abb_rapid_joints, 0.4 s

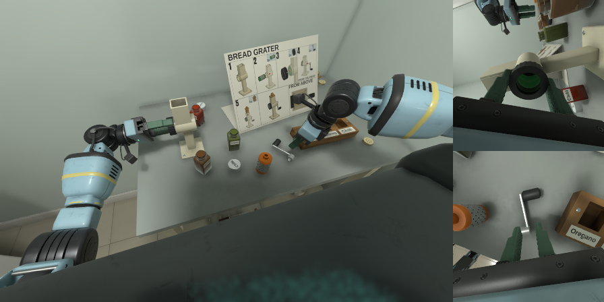R joints 91 75 -87 117 79 -67 7, 431 -357 79, 20 13 -97, 58 -82 1, 24. L joints 55 7 -15 60 -76 81 -22, 571 39 136, 0 -100 1, 48 -1 -88, 58. Torso joints 481. Base. Camera 131 -21 535, 58 -17 -80, -28 -96 0
T_ROB_R: MoveAbsJ [90.8,75.1,-87.4,116.7,78.6,-67.1,7.4], vmax, fine, tool0;
T_ROB_R: g_MoveTo 23.8;
T_ROB_L: MoveAbsJ [55.4,7.3,-14.5,59.8,-75.9,81.4,-21.6], vmax, fine, tool0;
T_ROB_L: g_MoveTo 58.2;
Set_torso [481.2];
Set_base [0.0,0.0,0.0];

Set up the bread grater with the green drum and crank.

T_ROB_R: MoveAbsJ [90.9,75.2,-87.3,116.8,78.6,-67.2,7.4], vmax, fine, tool0;
T_ROB_L: MoveAbsJ [55.0,6.7,-13.3,60.3,-77.6,82.3,-71.7], vmax, fine, tool0;
T_ROB_L: g_MoveTo 47.9;
Set_base [0.0,0.1,0.0];
